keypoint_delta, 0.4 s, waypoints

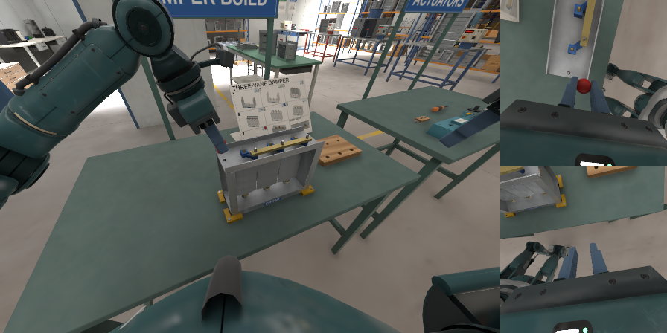R 379 165 264, -13 95 27, 90 -1 44, 24. L -65 205 303, 31 94 12, 37 0 -93, 24. Base. Head -6 42. Camera 487, 0 67 74, 100 0 0

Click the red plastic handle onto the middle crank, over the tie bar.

R500500500 L614494557492500524509500480 B500500500 E501500
